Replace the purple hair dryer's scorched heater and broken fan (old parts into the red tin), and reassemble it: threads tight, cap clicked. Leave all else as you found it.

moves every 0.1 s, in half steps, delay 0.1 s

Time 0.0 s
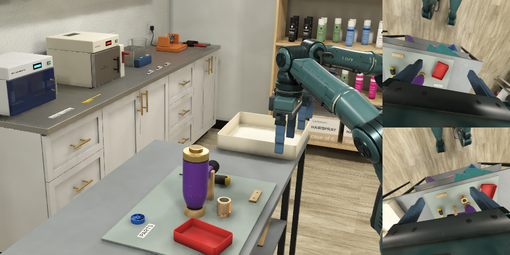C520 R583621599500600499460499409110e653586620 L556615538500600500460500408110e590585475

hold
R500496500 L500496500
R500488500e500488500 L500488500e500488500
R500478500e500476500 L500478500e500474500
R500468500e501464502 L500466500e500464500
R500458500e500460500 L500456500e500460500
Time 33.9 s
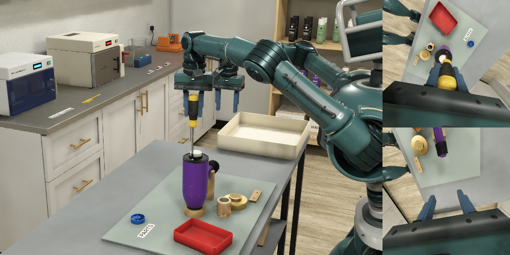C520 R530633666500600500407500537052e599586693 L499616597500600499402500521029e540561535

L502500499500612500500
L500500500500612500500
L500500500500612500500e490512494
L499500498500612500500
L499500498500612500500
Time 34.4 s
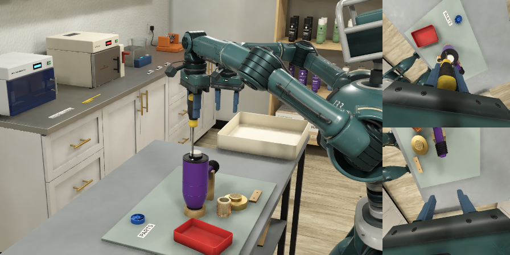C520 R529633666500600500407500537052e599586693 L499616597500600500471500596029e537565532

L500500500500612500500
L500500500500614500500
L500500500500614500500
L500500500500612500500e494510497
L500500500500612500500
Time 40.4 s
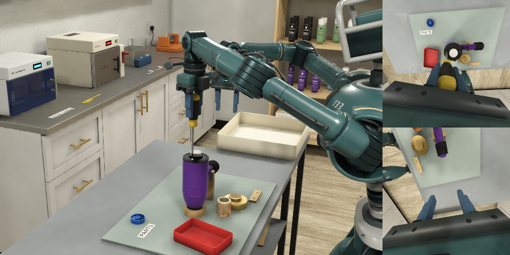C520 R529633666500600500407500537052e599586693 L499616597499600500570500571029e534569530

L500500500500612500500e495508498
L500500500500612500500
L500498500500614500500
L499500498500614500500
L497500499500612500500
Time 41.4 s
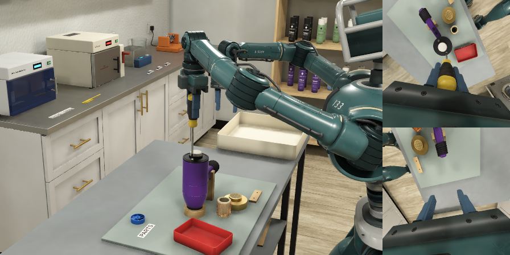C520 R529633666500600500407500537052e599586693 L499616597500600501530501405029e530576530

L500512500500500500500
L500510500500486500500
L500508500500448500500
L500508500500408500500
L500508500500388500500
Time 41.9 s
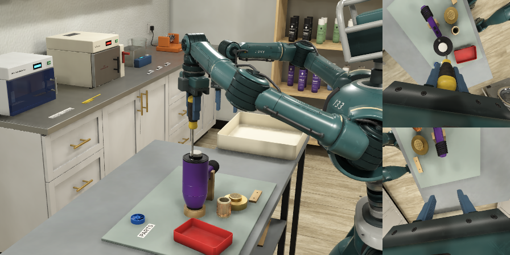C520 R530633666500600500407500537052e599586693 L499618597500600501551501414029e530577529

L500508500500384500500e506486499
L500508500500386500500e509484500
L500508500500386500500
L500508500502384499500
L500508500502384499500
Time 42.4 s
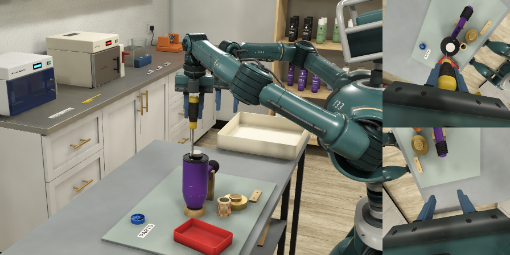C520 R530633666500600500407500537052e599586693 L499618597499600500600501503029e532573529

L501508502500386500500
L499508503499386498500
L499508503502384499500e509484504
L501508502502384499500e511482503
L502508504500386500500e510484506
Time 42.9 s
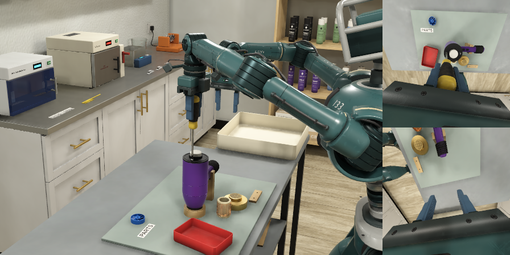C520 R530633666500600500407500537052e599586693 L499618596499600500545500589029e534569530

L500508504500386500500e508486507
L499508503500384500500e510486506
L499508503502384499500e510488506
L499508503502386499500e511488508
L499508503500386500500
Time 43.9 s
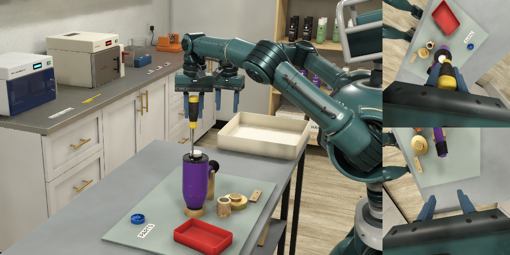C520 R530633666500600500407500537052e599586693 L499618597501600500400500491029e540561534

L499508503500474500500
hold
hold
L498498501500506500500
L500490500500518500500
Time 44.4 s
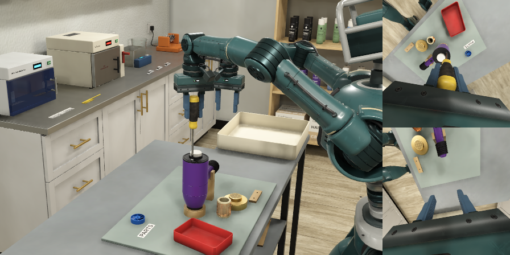C520 R530633666500600500407500537052e599586693 L499618597501600499404500472029e541560535

L500488500500554500500
L500492500500592500500
L502498499500608500500
L500500500500612500500e491510491
L500500500500612500500
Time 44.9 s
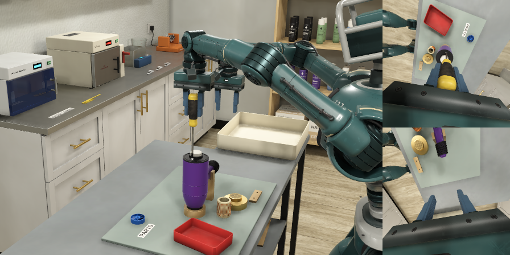C520 R529633666501600500407500537052e599586693 L499616597500600499409500541029e539562533

L502500499500612500500
L502500499500612500500
L500500500500612500500
L500500500500614500500
L500500500500614500500
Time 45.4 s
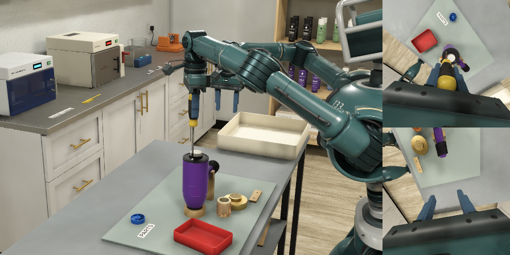C520 R529633666500600500407500537052e599586693 L499616597500600500492500600029e536566531

L499500498500612500500e493510495
L499500498500612500500
L500500500500612500500
L500500500500612500500
L499500498500612500500
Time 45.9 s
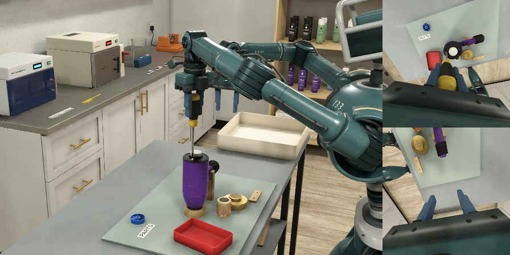C520 R529633666500600500407500537052e599586693 L499616597499600500583500555029e533570530

L500500500500614500500
L500500500500614500500e496508500
L498500501500612500500
L498498501500612500500
L498500501498612501500
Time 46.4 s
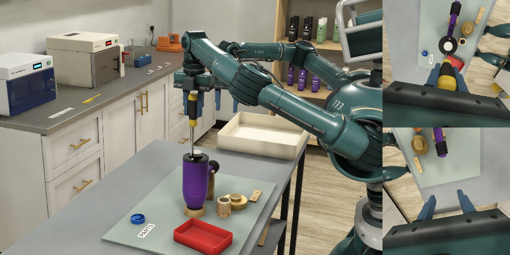C520 R530633666500600500407500537052e599586693 L499616597500600501589500454029e531574529

L500500500500612500500
L501500502500606500500
L500504500500566500500
L500508500
L500510500500500500500
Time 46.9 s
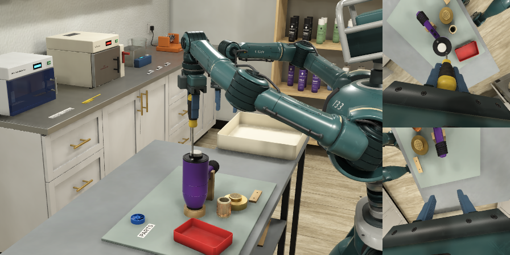C520 R529633666500600500407500537052e599586693 L499617597500600501526501403029e530577530

L500510500500486500500
L500508500500446500500
L500506500500408500500e505488497
L500506500500390500500
L500506500500386500500
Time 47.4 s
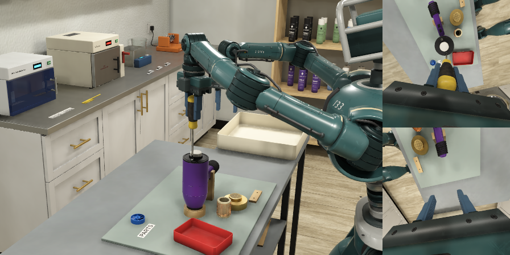C520 R530633666500600500407500537052e599586693 L499618597500600501568501426029e530576529

L500506500500386500500
L500506500500386500500
L501506502500384500500
L501506502500384500500e509482500
L501506502500386500500
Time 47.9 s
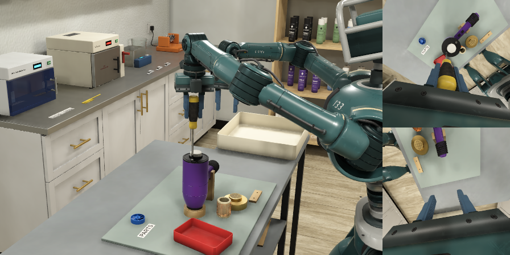C520 R530633666500600500407500537052e599586693 L499618597499600500597501524029e531573529

L501506502500386500500
L501506502500384500500
L501506502500384500500
L501506502500386500500
L501506502500386500500e513482507
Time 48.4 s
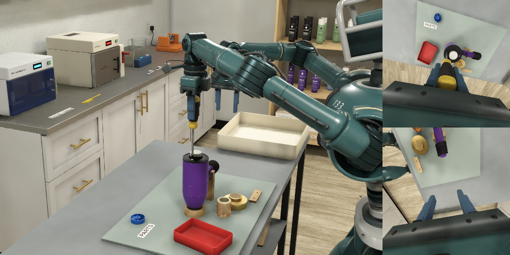C520 R530633666500600500407500537052e599586693 L499618597499600499525501597029e534569530

L501506502502384499500
L499506503500384500500
L499506503500386500500
L499506503500386500500
L499506503500386500500
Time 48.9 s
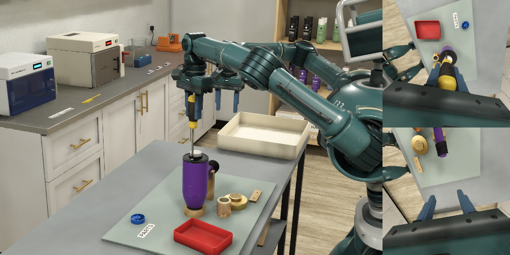C520 R530633666500600500407500537052e599586693 L499618597500600499427501569029e537565532

L499506503500384500500
L499506503500384500500e516482509
L498506501501394502500
L498506501501434502500
L498506501502474499500
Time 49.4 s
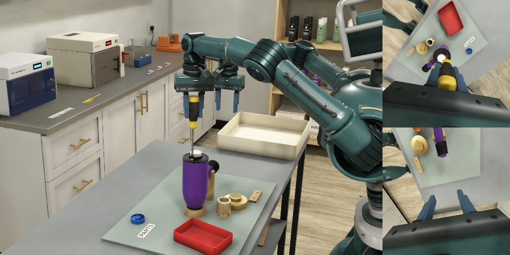C520 R530633666500600500407500537052e599586693 L499618597500600499403500476029e541560535

hold
hold
L501498502500506500500
L501490502500518500500
L500488500500554500500
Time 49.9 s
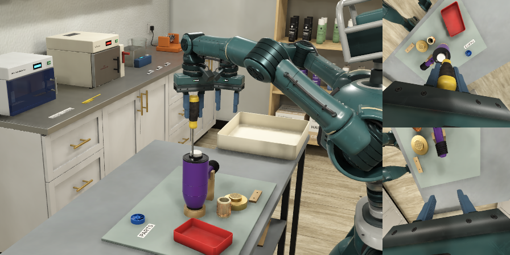C520 R529633666501600500407500537052e599586693 L499617597501600500403501475029e541560535

L500492500500592500500
L502498499500610500500
L500500500500612500500
L500500500500612500500
L502500499500612500500
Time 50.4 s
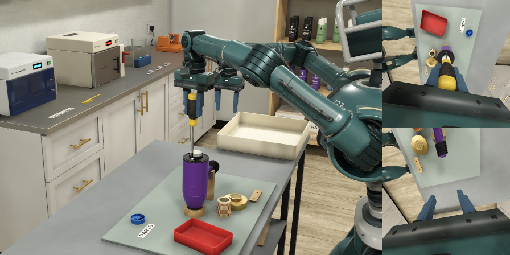C520 R529633666500600500407500537052e599586693 L499616597500600499420501560029e538563533

L502500499500612500500e493510492
L501500497500612500500
L500500500500612500500
L500500500500612500500
L499500498500614500500
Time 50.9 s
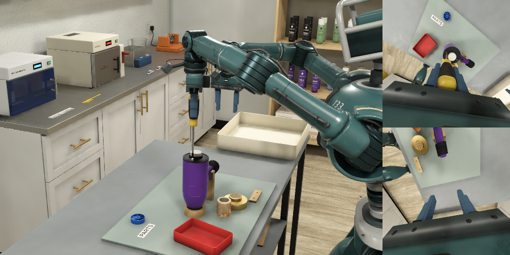C520 R530633666501600500407500537052e599586693 L499616597500600500503500600029e535567531

L499500498500614500500
L499500498500612500500e494510497
L500500500500612500500
L498500501500612500500
L498500501500612500500
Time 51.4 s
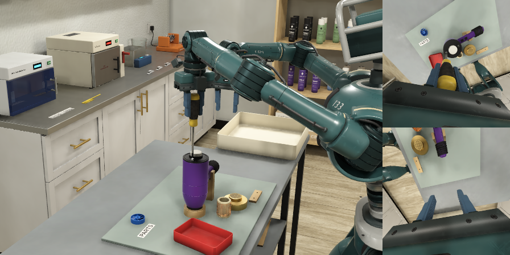C520 R530633666500600500407500537052e599586693 L499616597499600500593500536029e533571530

L500500500500612500500
L500500500500614500500
L498498501500614500500
L498500501500612500500e497506504
L500500500500612500500
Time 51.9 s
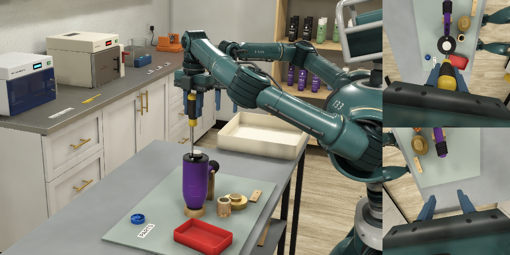C520 R529633666500600500407500537052e599586693 L499616597500600501583501444029e531575530

L500500500500604500500
L500504500500566500500
L500508500
L500510500498500501500
L500510500498486501500
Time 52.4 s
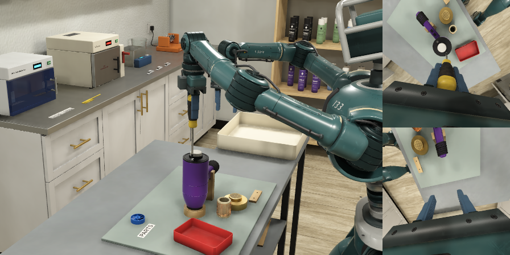C520 R529633666500600500407500537052e599586693 L499617597500600501526501403029e530577530

L500508500500448500500
L500506500500408500500
L500506500500388500500
L500506500500386500500
L500506500500386500500e506484499
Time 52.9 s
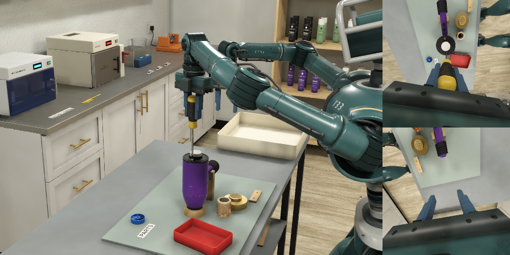C520 R530633666500600500407500537052e599586693 L499617597500600500582501443029e530576529

L500506500500384500500
L501506502500384500500
L501506502500386500500
L501506502500386500500
L501506502500386500500
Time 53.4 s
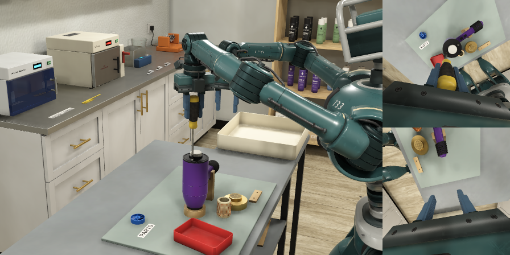C520 R530633666500600500407500537052e599586693 L499617597499600500594501534029e532572530

L501506502500384500500e511482503
L501506502501384502500
L501506502501386502500
L501506502500386500500
L499506503502386499500
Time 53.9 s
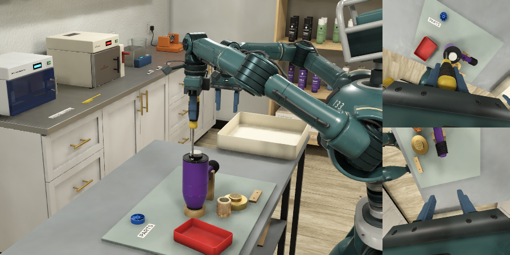C520 R530633666500600500407500537052e599586693 L499617597499600499504501600029e534568530

L499506503502386499500
L499506503500384500500
L499506503500384500500e515482510
L499506503500386500500
L498506501500386500500
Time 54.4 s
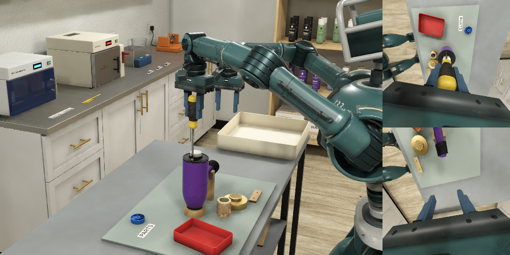C520 R530633666500600500407500537052e599586693 L499617597500600499414501552029e537564532

L498506501500384500500
L498506501500392500500
L499506503500432500500
hold
hold
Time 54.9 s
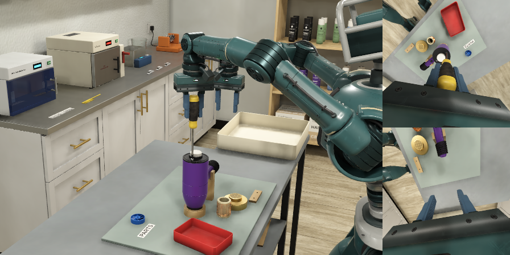C520 R530633666500600500407500537052e599586693 L499617597501600499404500472029e540561535

L500506500
hold
L500498500500504500500
L500490500500518500500
L501488502500556500500
L501494502500592500500
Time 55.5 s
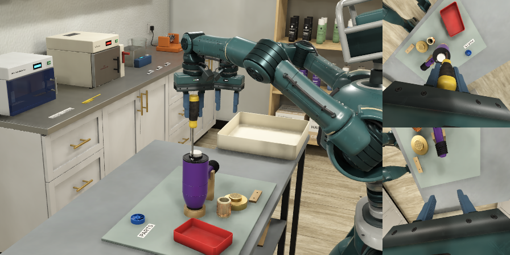C520 R529633666501600500407501537052e599586693 L499617597501600499403500477029e541560535

L500498500500608500500
L499500498500612500500
L501500497500612500500e491510491
L502500499500612500500
L502500499500612500500
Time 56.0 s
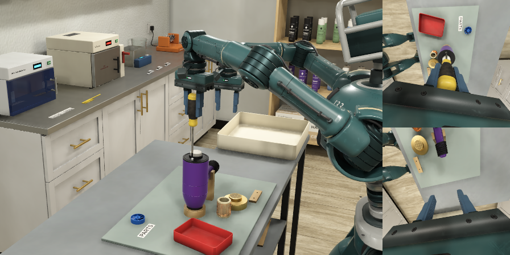C520 R529633666501600500407500537052e599586693 L499616597500600499427500568029e537564532

L500500500500612500500
L499500498500612500500
L500500500500612500500
L500500500500614500500
L499500498500614500500e494510497
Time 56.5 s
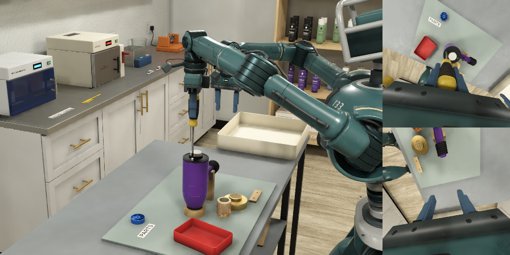C520 R529633666500600500407500537052e599586693 L499616597499600500524500597029e534568530

L499500498500612500500
L500498500500612500500
L500500500500612500500
L500500500500612500500
L500500500498614501500
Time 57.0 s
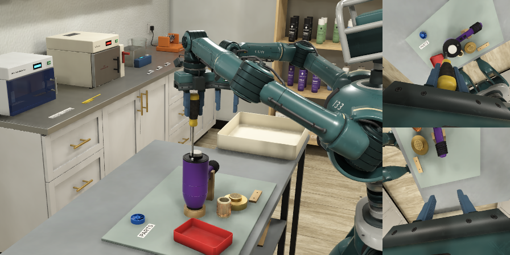C520 R530633666500600500407500537052e599586693 L499616597499600501597500526029e532572529

L498500501500614500500e496508502
L498500501500612500500
L500500500500612500500
L500500500500612500500
L498500501500604500500
